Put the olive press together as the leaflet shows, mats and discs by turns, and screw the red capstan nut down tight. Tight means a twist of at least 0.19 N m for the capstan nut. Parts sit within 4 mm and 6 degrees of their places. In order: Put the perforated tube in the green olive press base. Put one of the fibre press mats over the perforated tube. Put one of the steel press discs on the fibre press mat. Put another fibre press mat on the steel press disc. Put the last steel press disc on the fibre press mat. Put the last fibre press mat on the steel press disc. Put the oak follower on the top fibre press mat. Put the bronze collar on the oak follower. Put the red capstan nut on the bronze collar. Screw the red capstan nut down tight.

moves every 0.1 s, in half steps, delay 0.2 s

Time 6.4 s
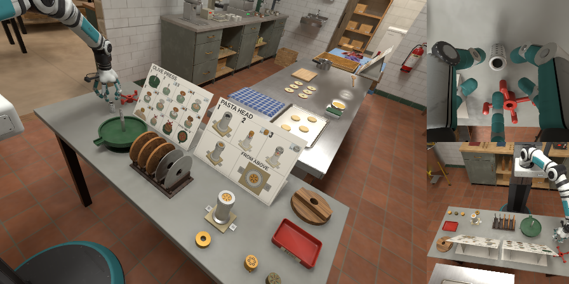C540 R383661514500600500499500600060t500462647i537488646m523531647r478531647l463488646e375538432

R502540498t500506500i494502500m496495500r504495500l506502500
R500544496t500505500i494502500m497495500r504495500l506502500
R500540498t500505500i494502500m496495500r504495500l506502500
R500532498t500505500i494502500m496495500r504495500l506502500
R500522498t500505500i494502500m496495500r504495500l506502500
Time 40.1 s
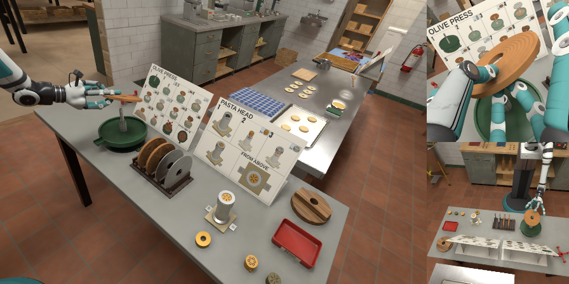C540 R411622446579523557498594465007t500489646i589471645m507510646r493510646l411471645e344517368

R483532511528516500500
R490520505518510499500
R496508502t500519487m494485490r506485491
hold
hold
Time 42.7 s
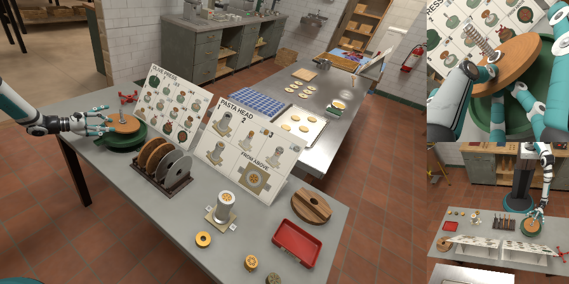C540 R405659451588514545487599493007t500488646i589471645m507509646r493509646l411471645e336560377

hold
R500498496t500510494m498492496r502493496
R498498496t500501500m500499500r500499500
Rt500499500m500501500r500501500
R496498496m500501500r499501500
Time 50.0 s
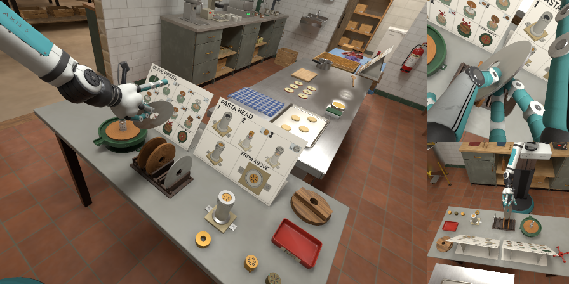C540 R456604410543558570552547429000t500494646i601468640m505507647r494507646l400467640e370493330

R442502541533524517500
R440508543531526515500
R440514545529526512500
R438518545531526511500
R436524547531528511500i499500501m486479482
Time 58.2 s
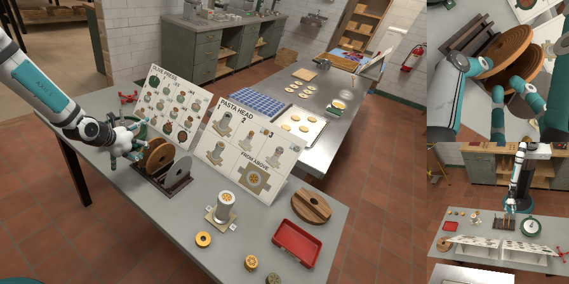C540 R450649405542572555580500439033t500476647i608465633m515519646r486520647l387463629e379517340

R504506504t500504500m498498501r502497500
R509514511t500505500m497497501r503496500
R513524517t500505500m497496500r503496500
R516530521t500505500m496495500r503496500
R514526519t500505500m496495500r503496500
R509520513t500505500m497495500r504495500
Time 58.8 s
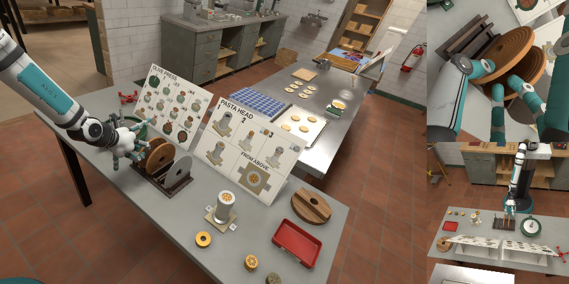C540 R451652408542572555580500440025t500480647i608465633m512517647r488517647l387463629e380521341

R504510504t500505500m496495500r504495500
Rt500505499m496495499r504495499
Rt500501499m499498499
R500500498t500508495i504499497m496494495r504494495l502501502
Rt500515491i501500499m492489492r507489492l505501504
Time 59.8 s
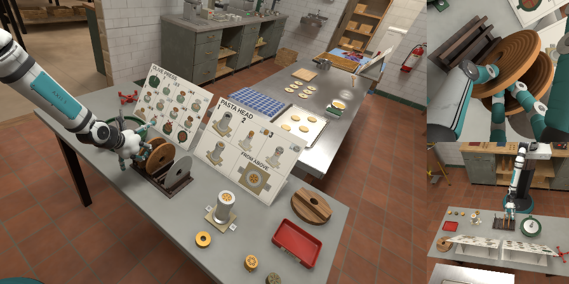C540 R454656411542572555580500439007t500488646i606466636m506510646r494510646l394465635e381527342

R498472500i497501502l506502504
R498446500
R496426500504504502500m492485490l505502503
R490418505515514509500
R481424512529524518500i503499498r508486490l504502502
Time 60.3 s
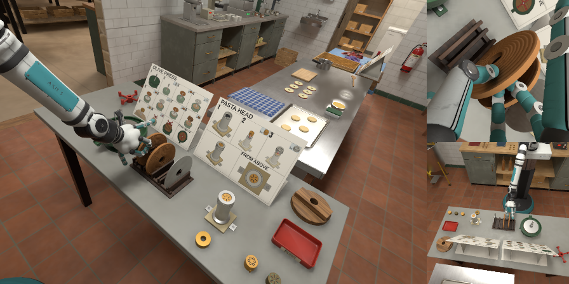C540 R454648411543572555579500439007t500488646i597469642m506510646r494510646l402468641e380522342

R470436520536530523500l504501502
R464448527538532523500
R455456532540534523500l504501502
R451462536540536521500
R447466540540536521500
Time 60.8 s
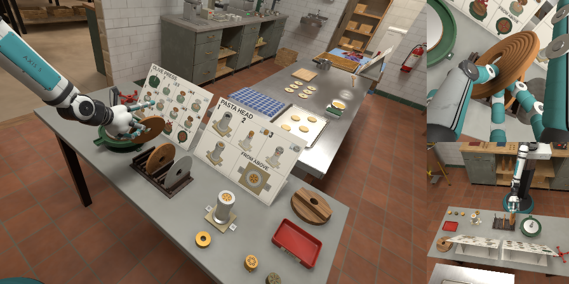C540 R447630416545562564560532426007t500488646i598468641m507510646r494510646l408470644e374508340

R442472543541536519500
R438476547543538518500
R434484551543538516500
R431492553543538514500
R429498554543536512500
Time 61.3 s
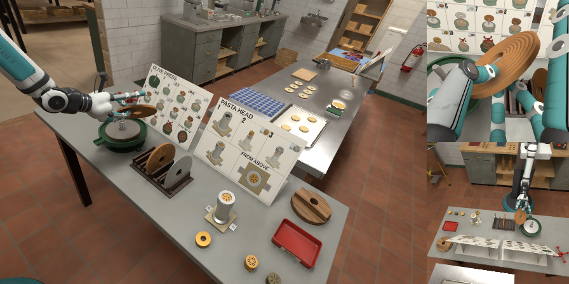C540 R432621428558547567525568431007t500488646i598468641m507510646r494510646l410471645e364504348

R429506554546536508500
R431516553546536504500
R434526551546536502500
R438532547548534502500m493485490r507486491
R449538538544530500500
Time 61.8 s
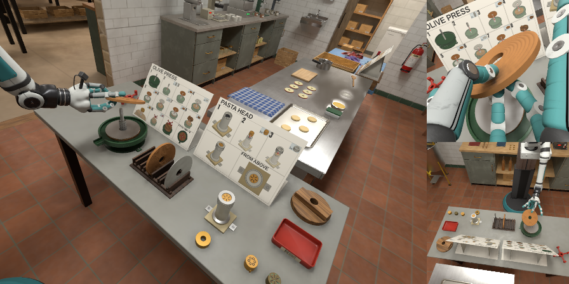C540 R413623445578524558498594465007t500488646i598468641m507510646r494509646l410471645e346517367

R461538529538526499500
R476530518528518498500
R487520509518512499500
R494508501508506499500
R498502498
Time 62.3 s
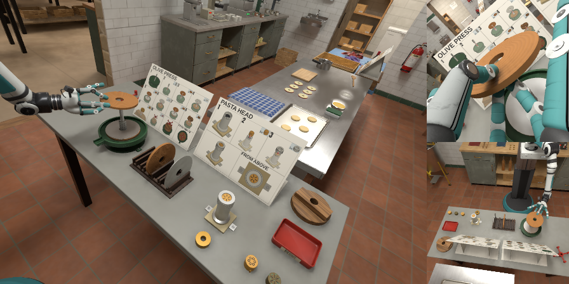C540 R405631452588508546494600495007t500488646i598468641m507509646r494509646l410471645e336535376

hold
hold
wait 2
Rt500519488r506485491
R500498496
hold
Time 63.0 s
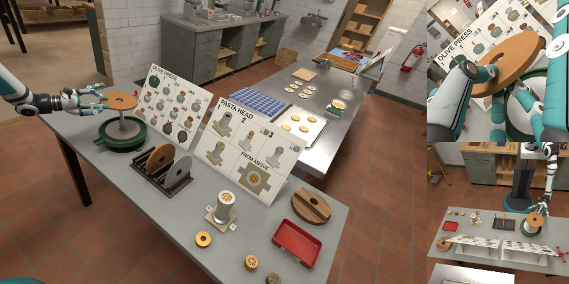C540 R404631452589507545494600497007t500488646i598468641m507509646r494509646l410471645e335538377

hold
hold
R502512496
R502528496
R502552496m494485491r506486491
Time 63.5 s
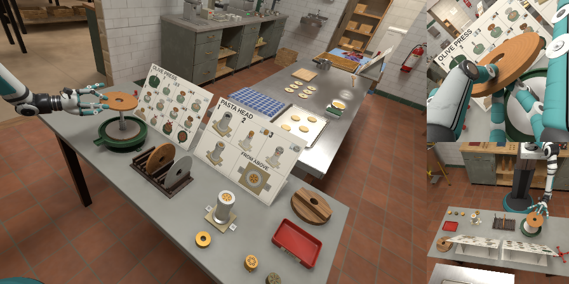C540 R404631452589507545494600497007t500488646i598468641m507509646r493509646l410471645e335537377

R502570496
R502584496
R500582496
R498566496498500504500
R500546498495500508500
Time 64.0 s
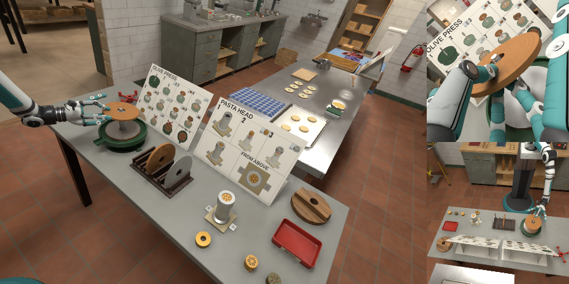C540 R405646451589507544494600497007t500488646i598468641m507509646r493509646l410471645e336552377

R500530500497498510500
R500524498497498508500
R500512498
R500504496500500502500
R500500496t500520487m495485491r505486492
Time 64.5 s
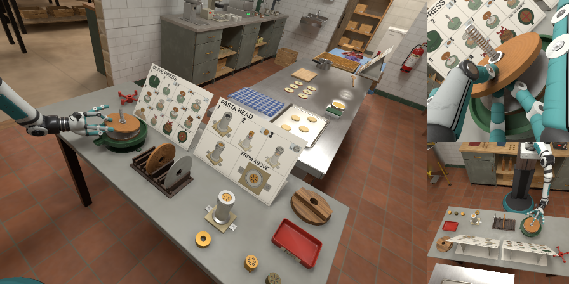C540 R405659451589513545489599494007t500488646i598468641m507509646r493509646l410471645e336561377

hold
Rt500516490i501500499m496489493r504489494
Rt500505497i501500500m499496498r501496498
R498498498t500499500m500501500r500501500
hold
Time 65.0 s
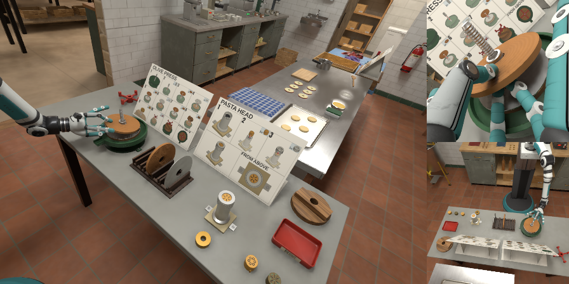C540 R405659451588514545488599494007t500488646i598468641m507509646r493509646l410471645e336561376

R496498496m501501500r499501500
R489498491t500500499i499500501
R477494486t500498499m502502499r498502499
R460490475498500500500t500493499i504498497m505506499r495505499l492498496
R453482464494496500500t500493500i507497494m505506500r495506500l487496492
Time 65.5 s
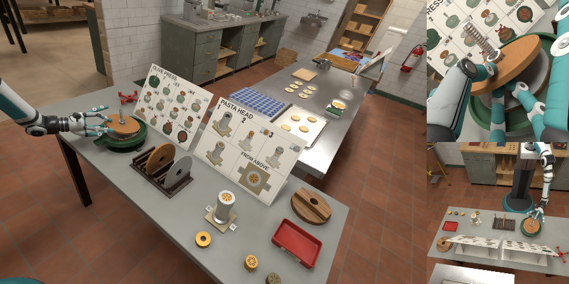C540 R403659450588514545488599494012t500485647i599468641m508511647r492511647l410471645e335559377

R478464454484488503500i507498495l486495491
R515448445472478504500t500499501i508498493m501502501l488496491
R550448434463470505500i508498493l489496492
R570460428461468505500i504499496l492497493
R583472425466468503500
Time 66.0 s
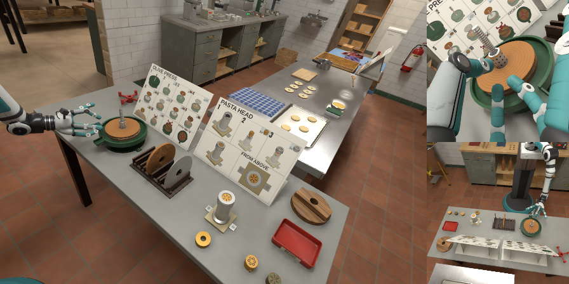C540 R397651441584521550488597481027t500478647i607465635m513517646r487517646l396466636e336543377

R584480427470468502500
R584486427472468502500
R586490431472468498500
R588492431474468494500l499500500
R588494433473468492500
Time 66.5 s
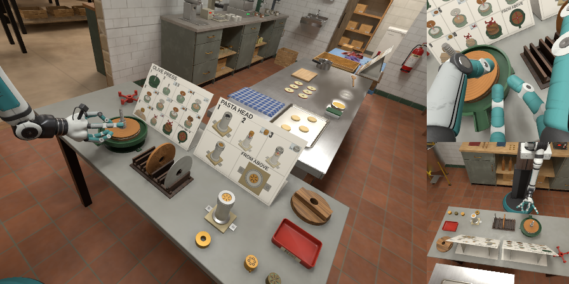C540 R417645423566540563496586449027t500479647i607466635m513517647r487517646l388463629e360522361

R590496433471466488500
R590498435471464484500
R590500435469464481500
R589502437466464477500
R589504437464462473500
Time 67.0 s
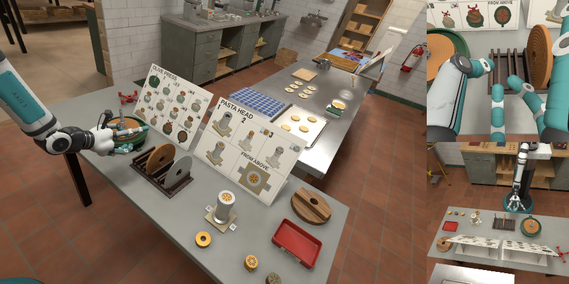C540 R441644406550552569522569431027t500479647i606466635m513517647r487517646l387463629e378517340

R589506439460460471500
R589508443458462468500
R584512451458464468500
R573514462462468471500
R560516473468474473500
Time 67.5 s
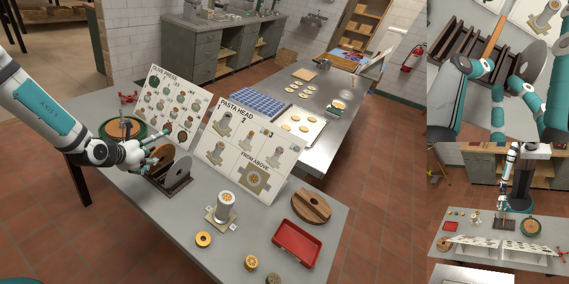C540 R465645390541564565561533428027t500479647i606466635m513517647r487517646l387463629e388520326

R542512483478482480500
R525508488485490489500
R510502495492496495500
R502502498
hold
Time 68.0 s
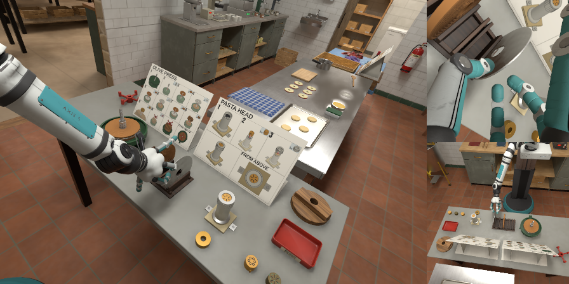C540 R479649383542571556579501439027t500479647i606466635m513517647r487517646l387463629e391527323

hold
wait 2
R496500500
R496500502
hold
hold
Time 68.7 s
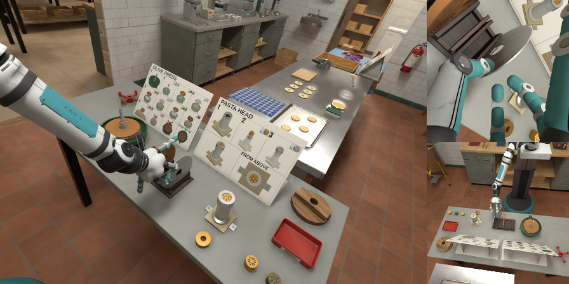C540 R480649383542572555579500439027t500479647i606466635m513517647r487517646l387463629e391527324

hold
R502508504t500504499i506498494m498497500r502498500
R505516508t500506499m497496500r503497500
R511524517t500505500m497496500r503497500
R516528521t500504500m497495500r503496500
R514526521t500504500m497495500r503496500
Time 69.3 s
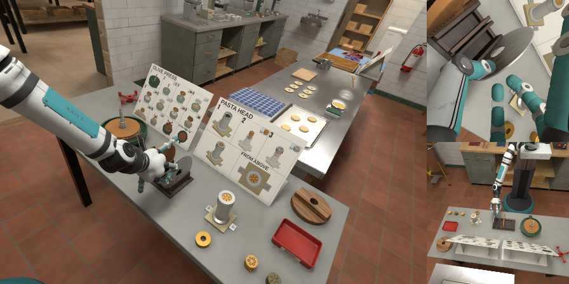C540 R480651384542572555579500439022t500482646i607465634m511516647r488516646l387463629e392529324

R509520515t500505500m497495500r503496500
R503510506t500505500m496495499r503496500
Rt500505500m496495499r503496500
Rt500505500m496495501r503495500
Rt500502500m497497501r504495499
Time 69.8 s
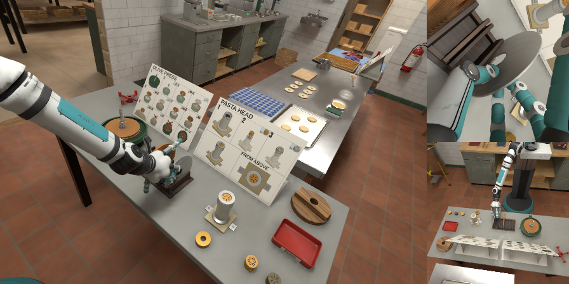C540 R483656388542572555579500439008t500489647i608465634m507509647r492511647l387463629e392538326

Rt500499499m499500498r505494501
Rt500507496i504498496m494493495r506494497l501500501
Rt500517490i502499498m489486489r510488489l504501503
Rt500525483i499500501m484480484r514483481l506502505
R498498498t500525481i496501503m483479482r515481481l506502505
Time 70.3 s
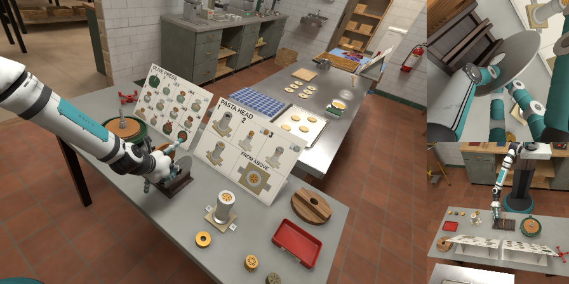C540 R484656388542572555579500439003t500491647i608465633m506507648r494507650l387463629e392538326

R498486498t500524482i495502504m483478483l506502505
R498470498i495502504r515482484l506502505
R498444500i494502504l506502504
R498420500504502502500m484477481l506502504
R492400499517508511500l506502504
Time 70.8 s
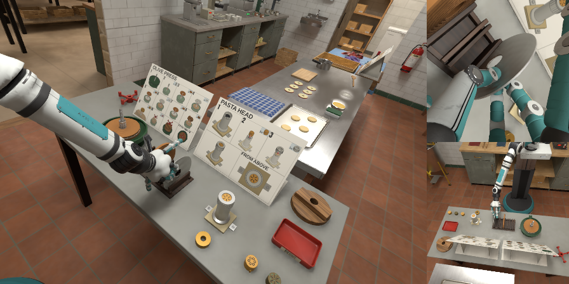C540 R484654388542572555579500439000t500493646i603467638m504506649r494506647l396466637e392535326

R484396499528516520500i496501502r515483484l506502504
R472400502538522527500i495501503l507502504
R459410505542526530500
R443420511544528530500i496501502m484476480
R428430518544530530500i498501501r515483485l502501501
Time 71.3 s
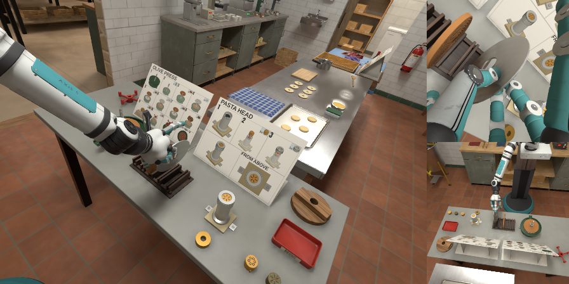C540 R479628389539565565568526432000t500493646i595469643m504506649r494506647l407469643e387513322

R415444527542530528500
R407456534540528525500i498501501r514484485l502501501
R406472540536528523500
R408484545534528521500
R410494549533526517500
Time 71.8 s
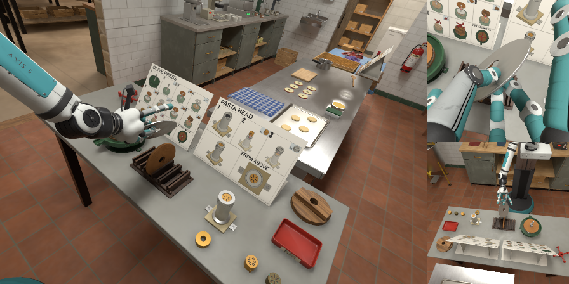C540 R461613395543551574541563433000t500493646i592470644m504506649r494506647l409470645e378499323

R411502553531526515500t499525482i499500500m483475479r514484486l501501500
R415508559529528510500
R416514563527528508500t499525481i499501500m483475478r515482483
R418520567528528506500
R420524574530528504500
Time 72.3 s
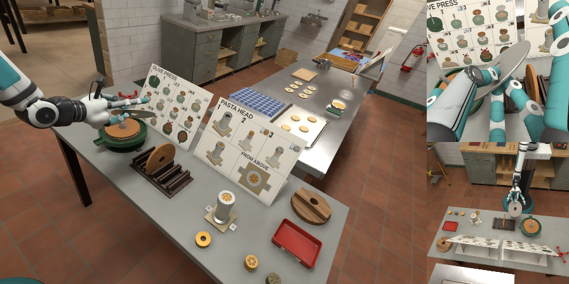C540 R438611409556537574514584448000t500492647i590471645m505505649r494506647l411471645e368496336

R423530578530528500500
R427534582530530496500
R432540589533532495500
R436544591535532495500
R447548584535530495500
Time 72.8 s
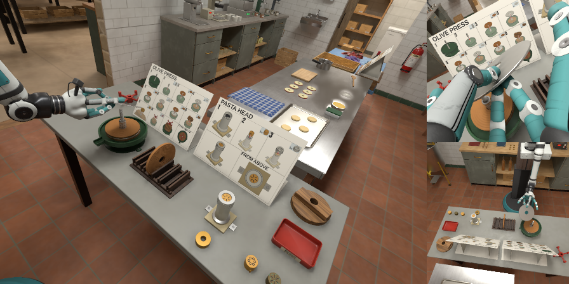C540 R418618429573521565500595470000t500492647i589471645m505505649r494507647l411472645e354509359

R458548571533526495500t499525482r514482484
R472536548524520496500
R484522527516512497500
R495508512508506499500t499526481
hold
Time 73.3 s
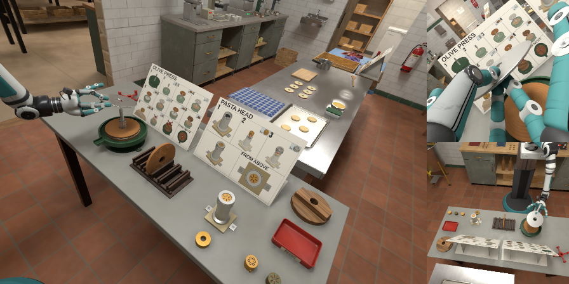C540 R406629449588502547499600496000t500492647i589471645m505505649r495507647l411472645e337537376

Rt499525481
hold
hold
R500498498502500498500
R502504496
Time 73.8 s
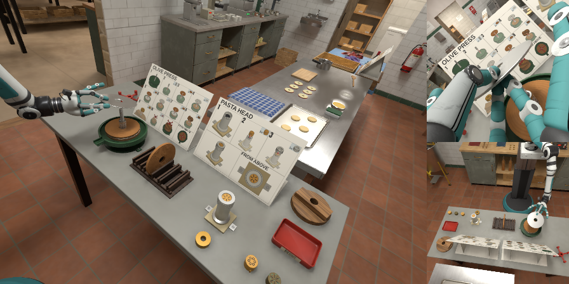C540 R405630451589501545500600499000t500492647i589471645m505505649r495507647l411472645e336540377

R505516492506500499500
R507536489508500497500
R507556489510500497500
R507576489508498497500t499525482
R505582492t499525482
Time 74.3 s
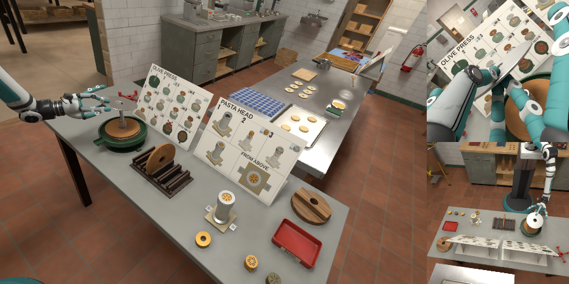C540 R406634450589498545501600503000t500492647i589471645m505505649r495507647l411471645e336545377

R500576496502500500500t499525482
R498556498500500502500t499525482
R498538498500500502500t499525481m482475477
R500526498500500502500t499525481
R500518498t499525481
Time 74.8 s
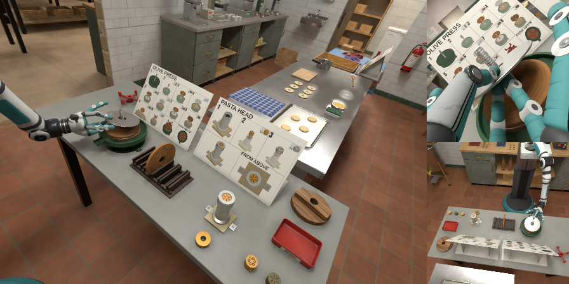C540 R407653449589497545501600505000t500492647i589471645m505505649r495507647l411472645e337565375

Rt499525482
R500500498500500500500t499525482
Rt499526481
Rt499526481
R500500496500500500500t499514492m490487490r507490493
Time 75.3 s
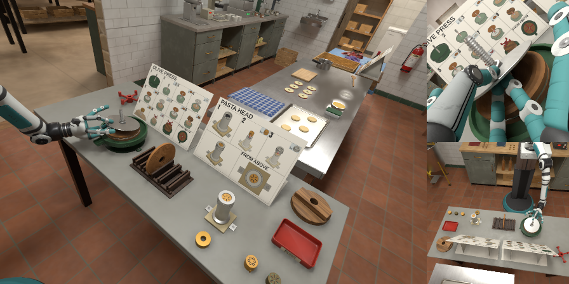C540 R407658449589499545499600505000t500492647i589471645m505504649r495507646l411472645e337569375

R498500496t500499500m500499500r500499500
R498498496m501501499r500501500
hold
R493496493t500500499m500500498r500501499
R483496489t500499499m500500498
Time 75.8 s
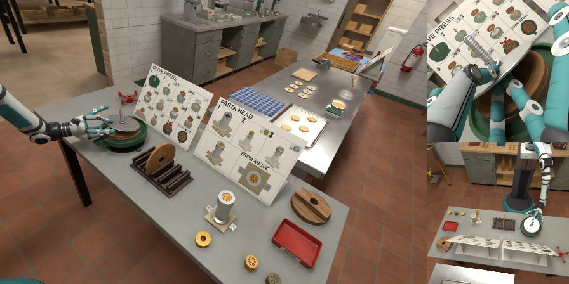C540 R407658449589500545498600504004t500489648i589471645m507506649r494508647l411472645e337568375

R468492479500498500500t500495500i502499499m502502498r497503499l498499499
R452484468496498500500t500493500i511496494m505508498r495506499l489496494
R463474461484492501500t500491500i516495491m506511498r492509499l484495491
R498464456466482503500t500490500i515495490m507511498r491511499l485495490
R537460445451476506500i512496491m503506500r495506500l488496491
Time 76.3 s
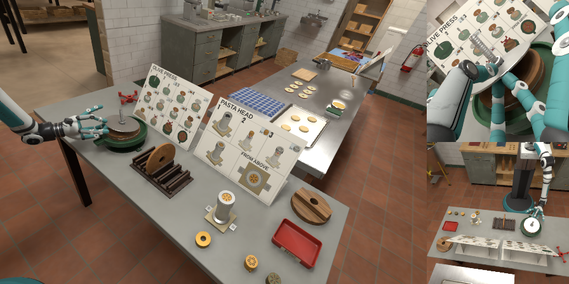C540 R400656445589500546498600503014t500486647i592470643m510511647r491513647l408470643e334563377

R562464435443470507500i508497493m501502501r499501501l492497493
R578472430441466505500i506498495l494498495
R586480427444462501500r502498500
R588486427448460498500r501499500
R588488427450458494500
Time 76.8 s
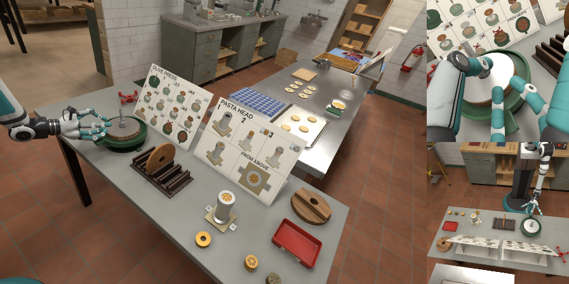C540 R409647432576526559499592461034t500476647i611464631m515520647r485521647l389464631e350533371

R590490431451456488500
R590494433451456482500
R588496437453456480500
R583500443454456478500
R581500446454456474500
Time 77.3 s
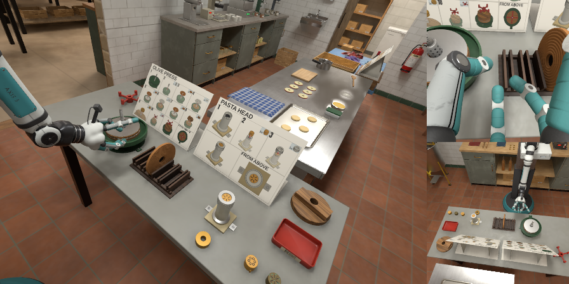C540 R431645414555551566528563428033t500476647i613464629m515520647r486520647l387464629e372518349

R576504452454456472500
R569508462456460472500
R560514473462464475500
R546514482470472479500
R529508490479482486500
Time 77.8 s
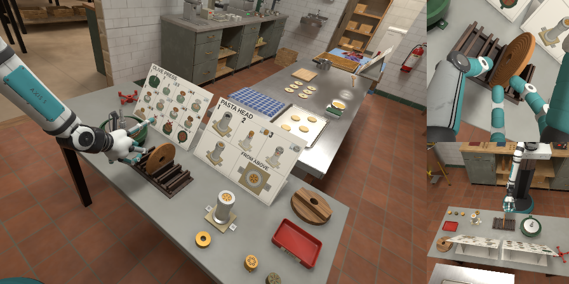C540 R452646400543567561568520429033t500476647i613464629m515520647r486520647l387464629e382517336

R514504495489492493500
hold
R500500498500500498500
hold
hold
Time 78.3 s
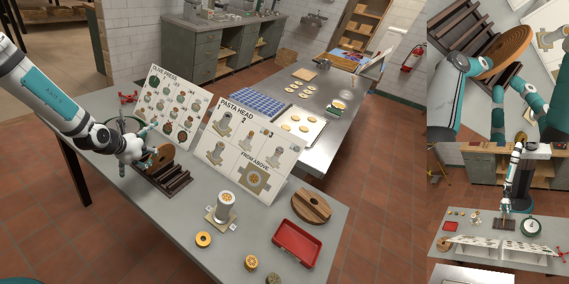C540 R460649398542572555579500439033t500476647i613464629m515520647r486520647l387464629e384520334

hold
R502508504t500505500m498497500r502497500
R505516510t500506500m497496500r503496500
R512524519t500506500m497496500r503496500
R516528521t500506500m497495500r503496500
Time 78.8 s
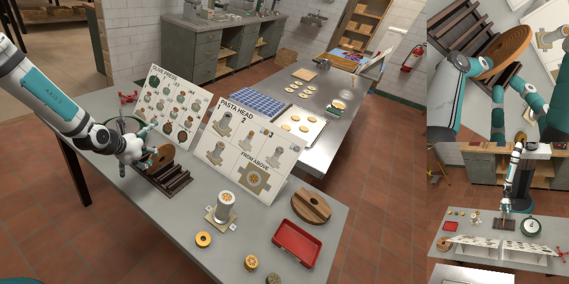C540 R460650398543571556579500439029t500478647i613464629m514519647r487518647l387464629e384522335

R514526519t500506500m497495500r503496500
R509520513500500500500t500506500m497495500r503496500
R503510506t500506499m496495499r503495499
Rt500507499m496495499r504495499
Rt500505497m497497498r502497498
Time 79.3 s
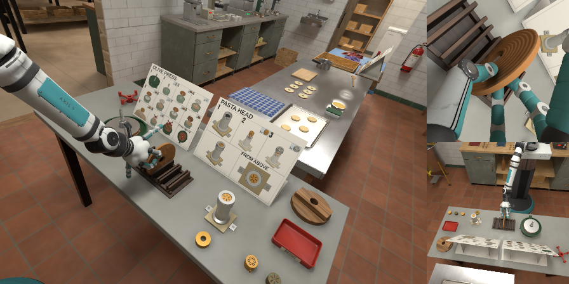C540 R464656403542572555579500439014t500487647i613464629m510513647r490513647l387464629e385529337

Rt500512493i497501502m494491494r506492495l504501503
Rt500518488i494502505m491486490r509487490l506502505
Rt500520487i494502505m491485489r510485489l506502505
Rt500520487i494502505m491484489l506502505
Ri494502505l506502505
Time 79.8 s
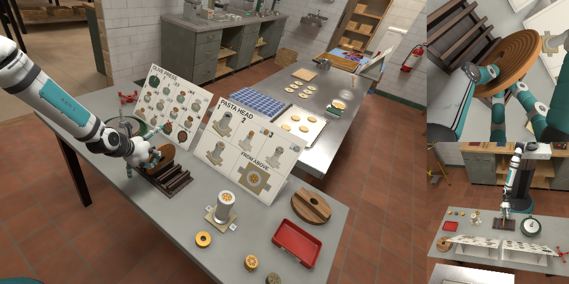C540 R464656403543572555579500439009t500490647i609465633m507511647r493511646l392465633e385529337

Ri494502504l506502504
Ri494502504r508485490l506502504
R500500498i493502504l507502504
Ri493502504l507502504
Ri493502504l507502504
